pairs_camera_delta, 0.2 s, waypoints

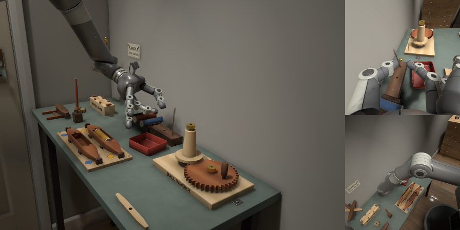R -58 -30 1040, 73 61 -31, -63 42 -65, 20, tips 0 -23 176, 30 124 157, 0 20 178, -30 122 160. Camera 454, 3 -94 -34

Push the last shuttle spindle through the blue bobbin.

position x=+30 y=+0 z=+4 rotation rx=-15.4 ry=-12.9 rz=-8.4 grip=+1 thumb thumb_x=+0 thumb_y=+0 thumb_z=+0 index index_x=+0 index_y=+0 index_z=+0 middle middle_x=+0 middle_y=+0 middle_z=+0 ring ring_x=+0 ring_y=+4 ring_z=-4
